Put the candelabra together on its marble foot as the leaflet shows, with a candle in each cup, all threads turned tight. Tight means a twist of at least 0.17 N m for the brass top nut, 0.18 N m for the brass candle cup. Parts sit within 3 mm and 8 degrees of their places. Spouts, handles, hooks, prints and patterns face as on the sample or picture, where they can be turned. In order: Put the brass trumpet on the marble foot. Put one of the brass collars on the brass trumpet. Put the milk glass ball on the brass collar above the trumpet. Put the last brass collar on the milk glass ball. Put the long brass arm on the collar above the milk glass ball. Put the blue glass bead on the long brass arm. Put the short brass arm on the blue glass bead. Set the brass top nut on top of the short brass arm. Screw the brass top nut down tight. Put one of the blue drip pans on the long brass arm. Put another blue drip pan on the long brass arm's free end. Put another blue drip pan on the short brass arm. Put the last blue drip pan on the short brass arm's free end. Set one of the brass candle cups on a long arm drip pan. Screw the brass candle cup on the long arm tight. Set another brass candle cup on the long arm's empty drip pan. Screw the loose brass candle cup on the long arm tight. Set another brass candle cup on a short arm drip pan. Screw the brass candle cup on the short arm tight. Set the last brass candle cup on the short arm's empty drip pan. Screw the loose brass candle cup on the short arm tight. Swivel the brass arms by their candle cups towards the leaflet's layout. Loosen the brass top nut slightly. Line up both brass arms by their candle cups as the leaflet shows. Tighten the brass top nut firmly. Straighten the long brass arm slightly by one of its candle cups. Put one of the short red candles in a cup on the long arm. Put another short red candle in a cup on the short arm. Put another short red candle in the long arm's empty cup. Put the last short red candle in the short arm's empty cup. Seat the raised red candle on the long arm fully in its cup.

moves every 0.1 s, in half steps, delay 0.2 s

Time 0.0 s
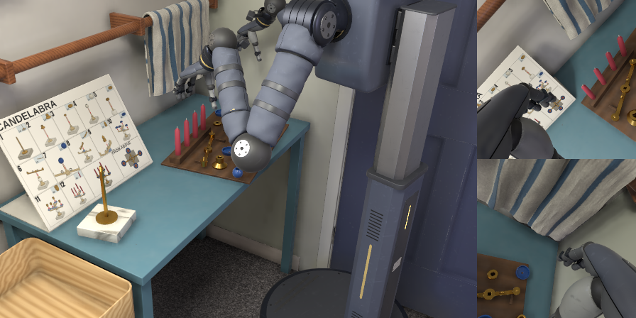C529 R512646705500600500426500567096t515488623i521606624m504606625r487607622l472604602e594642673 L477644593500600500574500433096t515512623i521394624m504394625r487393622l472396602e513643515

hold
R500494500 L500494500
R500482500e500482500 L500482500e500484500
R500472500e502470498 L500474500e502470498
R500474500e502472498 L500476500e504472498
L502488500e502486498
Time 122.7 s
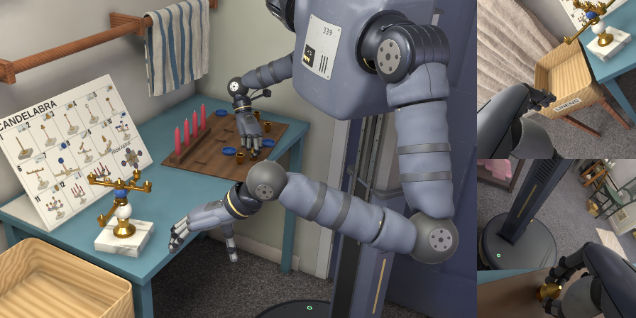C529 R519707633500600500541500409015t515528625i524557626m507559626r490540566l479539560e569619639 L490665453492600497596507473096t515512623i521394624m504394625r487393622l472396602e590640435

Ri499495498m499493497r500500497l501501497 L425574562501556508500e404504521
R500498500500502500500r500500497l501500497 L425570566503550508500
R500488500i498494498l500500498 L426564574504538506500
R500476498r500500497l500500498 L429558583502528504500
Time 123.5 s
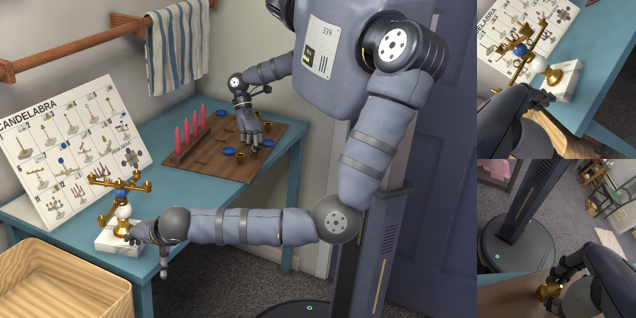C529 R518702633500600500541500409012t515531624i524558625m506559626r490540559l479539554e571616640 L455698487484598508552515416096t515512623i521394624m504394625r487393622l472396602e550641450

R438430419500504500500i499492497m500492496r500501499l500501499 L486530521
R429440408500504500500l500501499 L496522504
R423448402500504500500r499501499 L500516498
R421456402498504500500t502514496r499501499e428542494 L500512500
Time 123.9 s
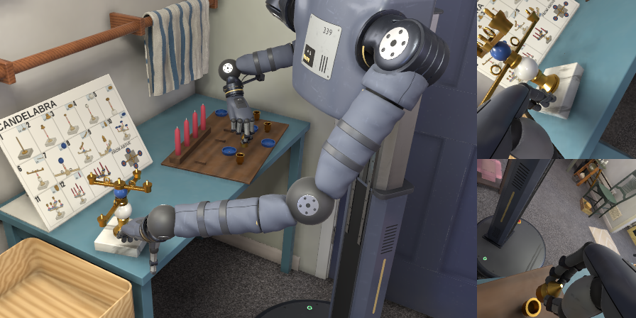C529 R509687620500600500539500408012t515531624i524557626m506559626r490541557l478541552e569615642 L449707498484598508552515416096t515512623i521394624m504394625r487393622l472396602e540639461

R419462401498504500500
R420466399500506500500
R420466397 L500504500
R418468397498504502500
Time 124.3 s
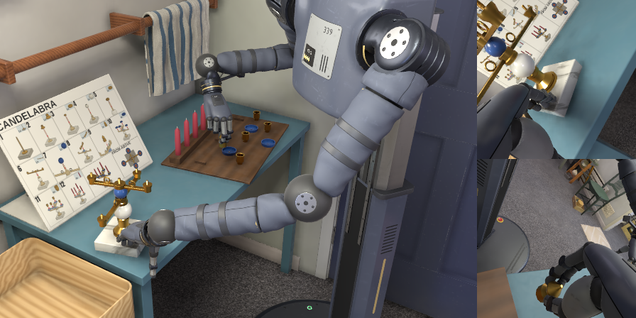C529 R491677599500600500536500407011t515531624i525557625m506559626r490542556l478541551e553623641 L448709498483598508552516416096t515512623i521394624m504394625r487393622l472396602e540639462

R418470397498506502500e393540456 Lm500499500
R420470397498506500500e392538443
R420468397498506500500e393530433
R418468399e395522426 Lm499498500
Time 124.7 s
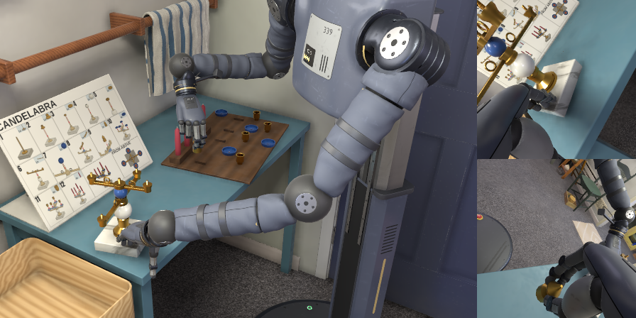C529 R473670576500600501533501405011t515531624i525557625m506558626r490542556l478541551e530632635 L448709498483598508552516416096t515512623i521394624m504394625r487393622l472396602e540639462

R418468397498504502500e398514418
R418468397498506502500e405504410
R418468397e411496405
R420470399500504500500
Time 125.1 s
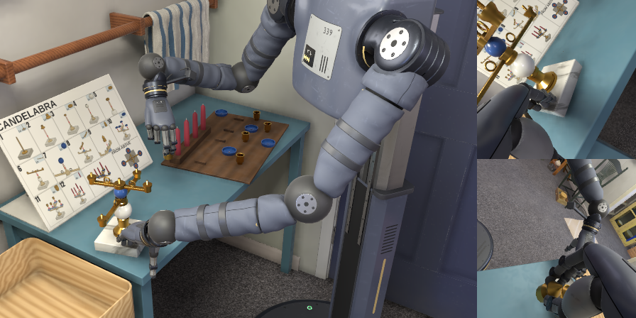C529 R456663553500600500529500404011t515531624i525557625m506558626r490542556l478541551e506637619 L448709498483598508552516416096t515512623i521394624m504394625r487393622l472396602e540639462

R429472408500504500500 Lm500498501
R440476423498504502500
R456482446
R470490468498502502500 Lm499497500
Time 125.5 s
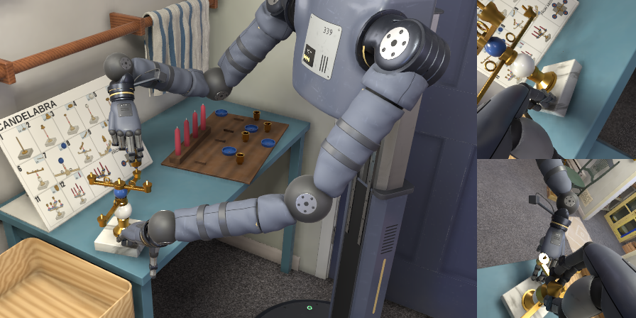C529 R439657532501600501527501404011t515531624i525557625m506558626r490542556l478541551e487634598 L448709498483598508552516416096t515512623i521394624m504394625r487393622l472396602e540639462

R485496485
hold
hold
hold
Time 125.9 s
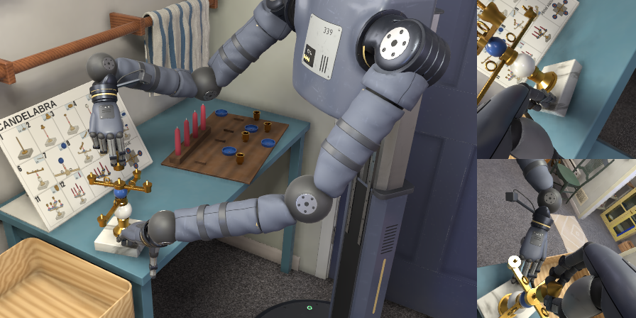C529 R432654523500600500525500403011t515531624i525557625m506558626r490542556l478541551e481631590 L448709497483598508552516416096t515512623i521394624m504394626r487393622l472396602e540639462

R500510500496500502500 Lm499498499
R502520500494500502500 L500506500
R502526502494500502500
R500528502494500502500
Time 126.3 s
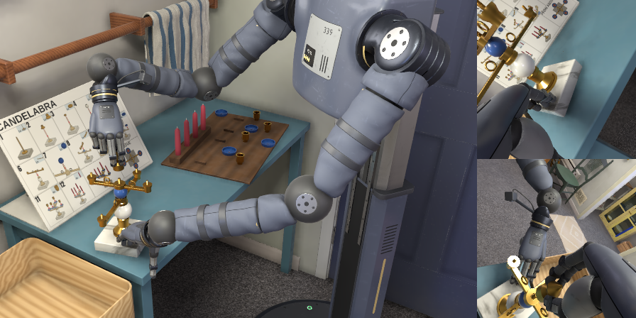C529 R432655523499600499525499403011t515531624i525557625m506558626r490542556l478541551e482631591 L448709498483598508552516416096t515512623i521394624m504393626r487393622l472396602e540639462

R500524500 Lm500499500
R500518498498500500500
R498510498 L500506500m500500501
hold
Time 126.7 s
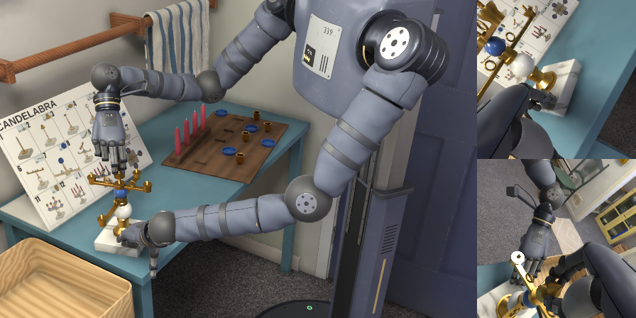C529 R432660523498600495525495403011t515531624i525557625m506558626r490542556l478541551e485634592 L449709498483598508552516416096t515512623i521394624m504393625r487393622l472396602e540639462

hold
hold
R500506502
R500512502500504500500t503514496i497492497r500501499
